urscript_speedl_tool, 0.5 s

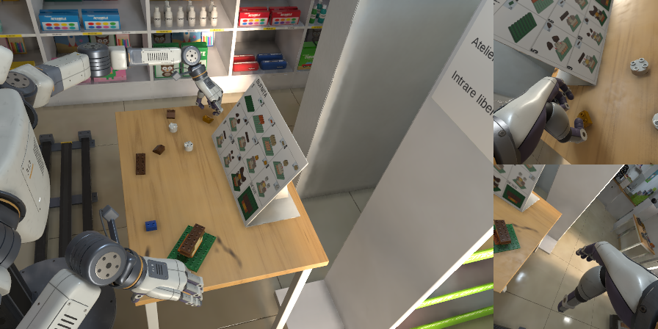R -67 768 357, 0 100 0, 97 0 25, 96, tips 15 -12 123, 21 106 124, 4 106 125, -13 107 122, -28 104 102. L -25 980 1182, 1 100 -1, -84 1 54, 26, tips 16 -19 106, 16 -75 107, 7 -43 74, -10 -40 66, -21 -40 59. Base. Camera 1035, 9 72 68, 99 -12 0

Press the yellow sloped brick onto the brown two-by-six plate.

speedl(in_tool([0.000, 0.000, 0.000, 0.00, 0.00, 0.00]), a=5) # right
rq_move(0) # right
set_thumb([0.000, 0.000, 0.000]) # right
set_index([0.000, 0.000, 0.000]) # right
set_middle([0.000, 0.000, 0.000]) # right
set_ring([0.000, 0.000, 0.000]) # right
set_little([0.000, 0.000, 0.000]) # right
speedl(in_tool([-0.016, 0.011, 0.042, 0.00, 0.00, 0.01]), a=5) # left
rq_move(187) # left
set_thumb([0.000, 0.000, 0.000]) # left
set_index([0.000, 0.000, 0.000]) # left
set_middle([0.000, 0.000, 0.000]) # left
set_ring([0.000, 0.000, 0.000]) # left
set_little([0.000, 0.000, 0.000]) # left
set_base([0.000, 0.000, 0.000])
